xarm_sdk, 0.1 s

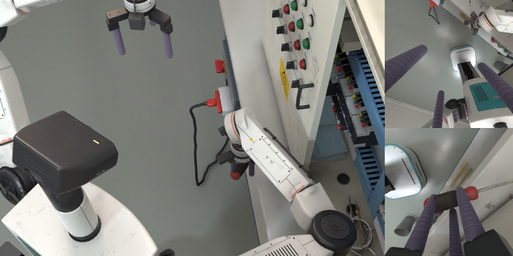R 561 -43 53, 1 -2 -100, 83 55 0, 45. L 480 184 565, 0 0 -100, 0 -100 0, 116. Camera -112 -502 1557, 39 38 -84, 62 -78 -7
right.set_servo_cartesian([560.7, -43.1, 52.6, -179.8, 1.2, 123.6])
right.set_gripper_position(328)
left.set_servo_cartesian([480.1, 184.4, 564.9, 179.9, 0.0, 0.1])
left.set_gripper_position(850)

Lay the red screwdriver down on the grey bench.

right.set_servo_cartesian([597.3, -71.4, 42.4, -180.1, 0.8, 130.7])
right.set_gripper_position(258)
left.set_servo_cartesian([480.3, 184.1, 564.8, 180.0, 0.0, 0.1])
